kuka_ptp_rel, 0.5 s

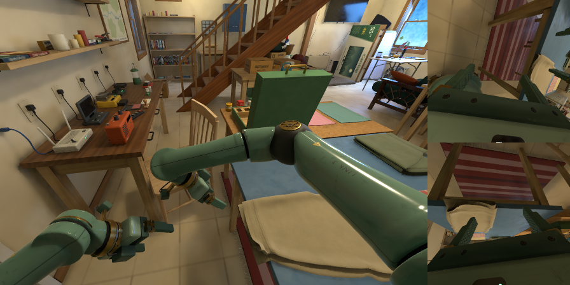R joints 96 13 -104 85 130 -141 26, 508 -150 887, 3 -59 -81, 98 16 -8, 100. L joints 52 39 -60 117 83 -75 83, 447 45 851, 17 -59 -79, -9 -81 58, 100. Torso joints 279. Base. Head -20 34. Camera 174 -30 1332, 77 -28 -57, -34 -94 0

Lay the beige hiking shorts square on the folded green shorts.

R: PTP_REL {A1 0.03, A2 -5.27, A3 -6.27, A4 -4.61, A5 -0.66, A6 -0.36, A7 -18.29}
L: PTP_REL {A1 -6.35, A2 -2.28, A3 0.40, A4 0.53, A5 -5.21, A6 7.75, A7 -3.38}
